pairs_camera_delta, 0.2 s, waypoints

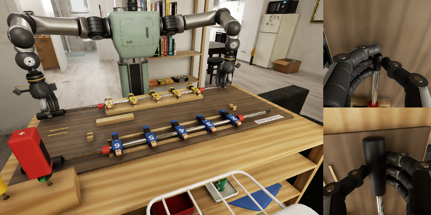R -497 23 763, 5 87 48, -34 -44 83, 24, tips 0 -22 144, 23 21 146, 0 20 147, -23 19 146. L 372 -135 1032, -6 89 45, 33 44 -83, 11, tips 0 15 145, 23 -5 146, 0 -13 147, -23 -13 147. Base. Camera 424, -2 -88 -47

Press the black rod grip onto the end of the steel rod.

R: position x=+3 y=+0 z=+0 rotation rx=-0.2 ry=+0.2 rz=+0.2 grip=-15 thumb thumb_x=+0 thumb_y=+37 thumb_z=-21 index index_x=+0 index_y=-24 index_z=-9 middle middle_x=+0 middle_y=-23 middle_z=-10 ring ring_x=+0 ring_y=-20 ring_z=-8 | L: position x=+0 y=+0 z=+0 grip=-10 thumb thumb_x=+0 thumb_y=-14 thumb_z=-6 index index_x=+0 index_y=+5 index_z=-3 middle middle_x=+0 middle_y=+8 middle_z=-3 ring ring_x=+0 ring_y=+9 ring_z=-3 | base forward=+0 left=+0 turn_left=+0.0
